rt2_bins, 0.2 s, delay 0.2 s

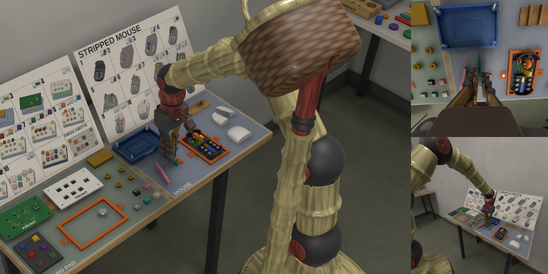R 581 47 44, 0 0 -100, 17 -99 1, 7. Base. Camera -541 790 1327, 59 -46 -67, -57 -82 6

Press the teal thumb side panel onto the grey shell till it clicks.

0 125 96 136 130 124 128 255 128 128 128
